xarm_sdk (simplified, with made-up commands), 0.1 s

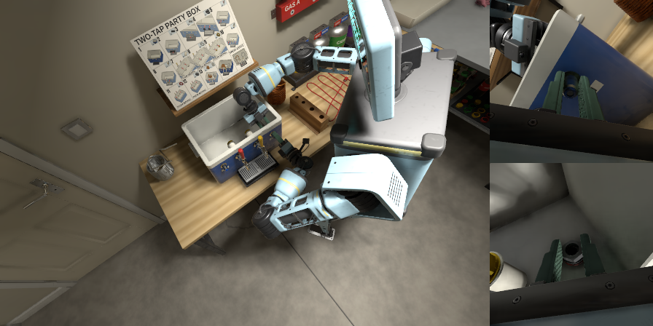R 444 -48 160, -53 4 -85, -52 -81 29, 26. L 384 -17 162, 84 -54 0, -18 -28 -94, 20. Base. Camera 122 549 1079, 33 -36 -87, -89 -42 -16
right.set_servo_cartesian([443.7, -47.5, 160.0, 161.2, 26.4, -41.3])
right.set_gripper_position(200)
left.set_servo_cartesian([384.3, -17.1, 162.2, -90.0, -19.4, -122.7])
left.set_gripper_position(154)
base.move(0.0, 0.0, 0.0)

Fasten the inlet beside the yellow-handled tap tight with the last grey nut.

right.set_servo_cartesian([443.0, -47.3, 159.6, 160.9, 26.6, -41.1])
right.set_gripper_position(0)
left.set_servo_cartesian([390.2, -13.1, 162.2, -90.2, -5.3, -121.6])
left.set_gripper_position(0)
base.move(0.1, 0.2, 0.0)
